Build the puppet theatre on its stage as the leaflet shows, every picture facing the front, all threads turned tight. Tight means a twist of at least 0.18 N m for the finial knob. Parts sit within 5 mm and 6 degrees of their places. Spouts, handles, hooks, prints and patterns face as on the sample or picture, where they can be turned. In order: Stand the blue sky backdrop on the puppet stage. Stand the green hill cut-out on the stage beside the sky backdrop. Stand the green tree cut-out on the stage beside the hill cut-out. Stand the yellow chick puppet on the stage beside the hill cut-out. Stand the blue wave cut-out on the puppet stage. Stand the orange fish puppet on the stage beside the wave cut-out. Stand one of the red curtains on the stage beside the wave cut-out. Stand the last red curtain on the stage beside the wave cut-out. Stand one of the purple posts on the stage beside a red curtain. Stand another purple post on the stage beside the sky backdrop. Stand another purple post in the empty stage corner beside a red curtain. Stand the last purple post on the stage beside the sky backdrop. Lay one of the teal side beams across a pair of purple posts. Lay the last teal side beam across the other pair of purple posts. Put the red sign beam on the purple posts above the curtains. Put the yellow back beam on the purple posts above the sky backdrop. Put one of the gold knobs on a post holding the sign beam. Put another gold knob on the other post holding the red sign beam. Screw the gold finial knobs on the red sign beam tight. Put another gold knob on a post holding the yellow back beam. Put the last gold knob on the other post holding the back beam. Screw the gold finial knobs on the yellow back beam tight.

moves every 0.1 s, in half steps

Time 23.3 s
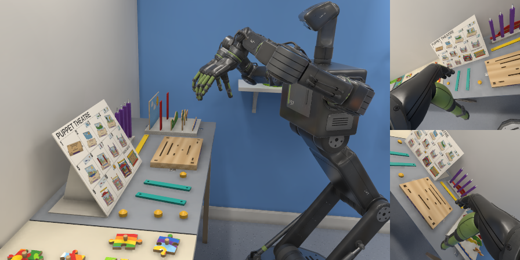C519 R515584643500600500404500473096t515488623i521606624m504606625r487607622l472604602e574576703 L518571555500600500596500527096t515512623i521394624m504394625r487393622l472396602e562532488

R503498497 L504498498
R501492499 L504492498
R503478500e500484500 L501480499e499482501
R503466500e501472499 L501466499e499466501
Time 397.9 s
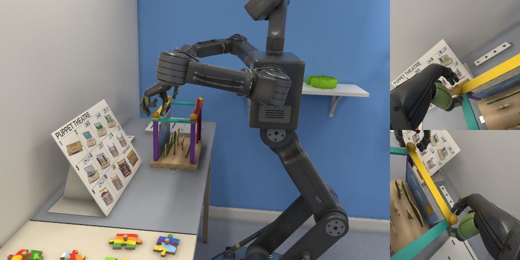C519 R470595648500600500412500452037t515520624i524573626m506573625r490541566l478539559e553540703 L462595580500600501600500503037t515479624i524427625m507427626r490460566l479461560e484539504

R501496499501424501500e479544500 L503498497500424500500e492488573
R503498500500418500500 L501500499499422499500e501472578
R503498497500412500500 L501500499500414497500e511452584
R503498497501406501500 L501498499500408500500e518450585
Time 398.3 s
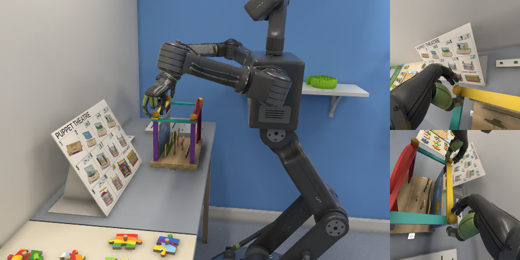C519 R470596649501600500456500410037t515520624i524573626m506573625r490541566l478539559e546546702 L462596580500600500580500560037t515479624i524427625m507427626r490460566l479461560e485533520

R503498497501402501500 L503496497500404500500e522456584
R501498496500404500500e420510461 L501496499500404500500
R501496496500412500500 L501496499501414501500e493542544
R503498497500430500500 L503500497500432500500
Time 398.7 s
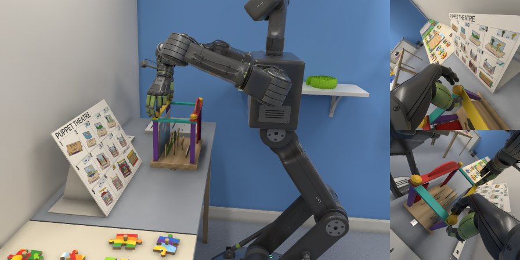C519 R470596649500600500526500403037t515520624i524573626m506573625r490541566l478539559e530547694 L461595581499600500521500598037t515479624i524427625m507427626r490460566l479461560e487531534

R503498497500464500500 L501500496500464500500
hold
R506496500501498501500
L504496498500500500500
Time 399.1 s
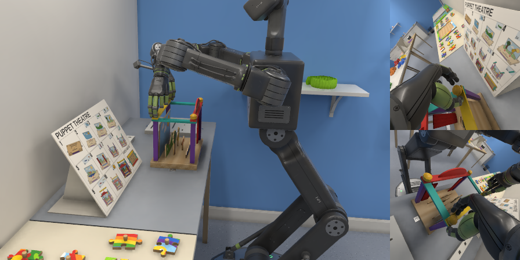C519 R470595648500600500541500409037t515520624i524573626m506573625r490541566l478539559e527547692 L461595580499600500505501600037t515479624i524427625m507427626r490460566l479461560e486534536

hold
hold
hold
L503500497
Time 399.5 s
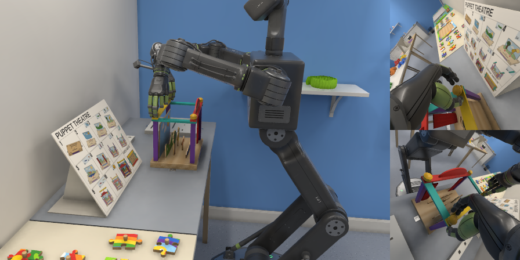C519 R469595648500600500541500409037t515520624i524573626m506573625r490541566l478539559e526547692 L461595580499600499505501600037t515479624i524427625m507427626r490460566l479461560e486534536

R503498497
L504498498
R501500496
hold
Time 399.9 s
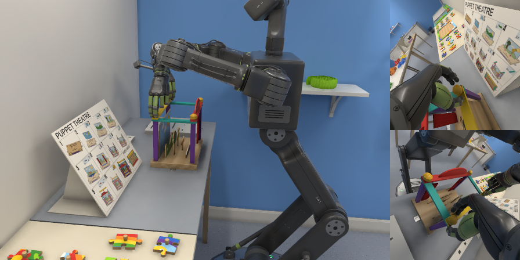C519 R470596648500600500541500409037t515520624i524573626m506573625r490541566l478539559e526547692 L462595580499600499505501600037t515479624i524427625m507427626r490460566l479461560e486534536

L503498497
Rt500503500i500497500m500498500 Lt500498500i500502500m500503500
R503496497t500510500i500494500m500490500 Lt500490500i500510500m500506500
Rt500507500m500495500 L503498497
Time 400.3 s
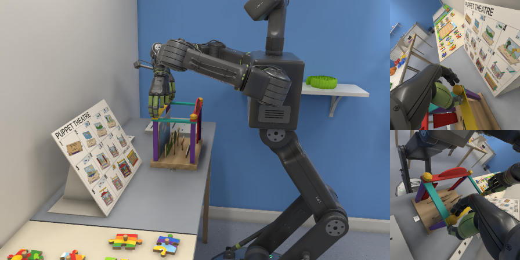C519 R469596648500600500541500409027t515526624i524568626m506567625r490541566l478539559e526547692 L462595580499600499505501600027t515473624i524433625m507431626r490460566l479461560e486534536

Ri500494500m500495500 L503500497t500496500i499505500m500506500
Ri500498500 Lt500501500m500503500
Rt501506499i500497499m500496499r500500499l501500499 Lt501497499i499502499m500502499r500500499l500500499
R503496497500502500500t501512497i499495498m500494498r500500497l501500497 L503498497t501492498i500504499m500502498r500500497l500500497
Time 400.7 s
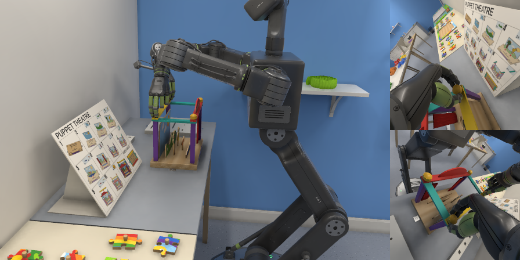C519 R469596648500600500541500409021t515528624i524564625m506565625r490541565l479539559e526547692 L462596580499600499505501600022t515472624i523436625m507435625r490460565l479461559e486534536

R503498497500518500500t502516495i499493498m500493497 L503498497500518500500i500503499l501500497
R503498497500540500500m500493497r500500497 L503498497500542500500t501492498i500504499m500503499r500500497e502484486
R504498498500566500500t502516495i499493498m500491497r500500497l500500498 L503498497501566501500t500491498r500500497l501499497e504470474
R503498497500588500500l500500498 L503498497501586501500t500490498i499505499m499504499
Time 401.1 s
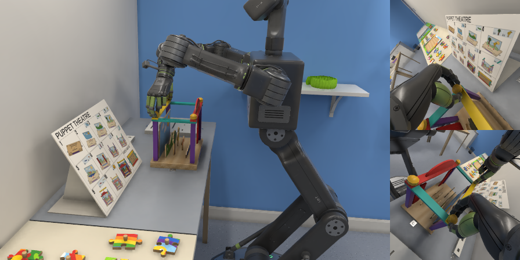C519 R469596648500600500504500400019t515530624i523563625m506564625r490541561l479540556e533548696 L462596580499600500542500591020t516470624i524436625m507435625r490460561l479461555e486530532

R503498497500600500500t501515496r500500497l500501498 L504498496500598500500i499506499m499505499r500500497l500500498
R503498497500602500500r500500497l501501498e573494529 L503500497500600500500t500488496i499507498r500499497l500500498e503478433
R500498497500594500500 L501500496500594500500t500486496i499508498m500506498l500499498
R500498497500584500500r500501497l500501498 L501500496500586500500t500485496r500499498l500499498
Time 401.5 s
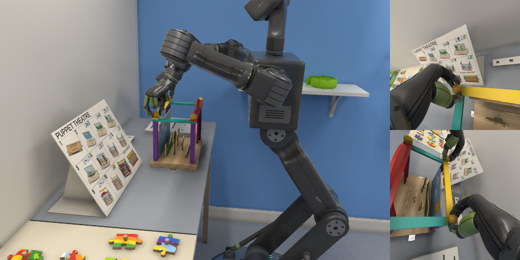C519 R469596648500600500436501423019t514530624i523563625m506564625r491541558l479541553e548547703 L462596580500600501592500539019t516470624i524437625m506435625r490459558l479460553e487526518

R500498497500580500500 L501500496500580500500r500499498
R501498496500580500500 L501500496500576500500m500506498l500499499e507504429
R501498496500580500500t502515496i499495499m499492497r499501499l500501499 L500500497500576500500r500499499l500499499
R501498499500580500500 L500500497500578500500t499487496m500505498r500499499
